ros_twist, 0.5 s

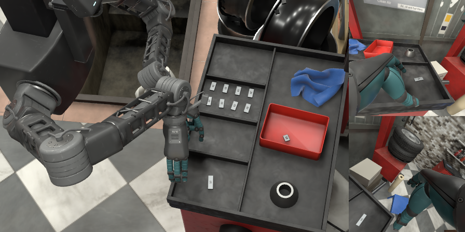R 454 -196 284, 0 0 -100, 26 -97 0, 96, tips 15 -12 123, 21 106 124, 4 106 125, -13 107 122. L 409 -52 122, 14 -63 -76, -98 -22 0, 53, tips 17 0 124, 14 -93 125, 6 -43 74, -10 -40 66. Base. Camera 751 -812 1755, -21 44 -87, 95 29 -9

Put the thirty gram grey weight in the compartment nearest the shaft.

right_twist: {linear: {x: 0.000, y: 0.000, z: 0.000}, angular: {x: 0.00, y: 0.00, z: 0.00}}
right_gripper: {position: 0.096}
right_thumb: {thumb_x: 0.000, thumb_y: 0.000, thumb_z: 0.000}
right_index: {index_x: 0.000, index_y: 0.000, index_z: 0.000}
right_middle: {middle_x: 0.000, middle_y: 0.000, middle_z: 0.000}
right_ring: {ring_x: 0.000, ring_y: 0.000, ring_z: 0.000}
left_twist: {linear: {x: -0.047, y: 0.039, z: 0.050}, angular: {x: 0.02, y: 0.00, z: 0.00}}
left_gripper: {position: 0.053}
left_thumb: {thumb_x: -0.002, thumb_y: 0.001, thumb_z: 0.000}
left_index: {index_x: 0.002, index_y: 0.000, index_z: 0.000}
left_middle: {middle_x: 0.000, middle_y: 0.000, middle_z: 0.000}
left_ring: {ring_x: 0.000, ring_y: 0.000, ring_z: 0.000}
cmd_vel: {linear: {x: 0.000, y: 0.000}, angular: {z: 0.000}}
